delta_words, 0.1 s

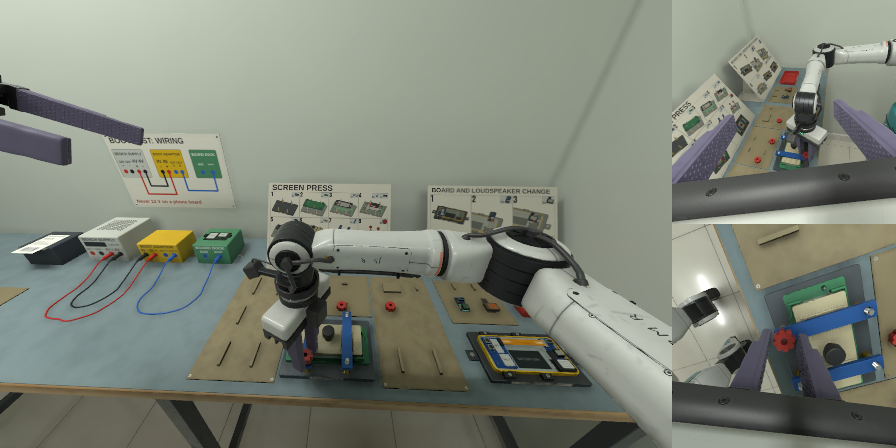R -61 442 269, 0 100 0, 48 0 88, 34. L -268 37 269, 89 38 24, 27 -3 -96, 128. Base. Camera 508, 0 48 88, 100 0 0

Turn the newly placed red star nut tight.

R right 0 ccw 28 B500500500
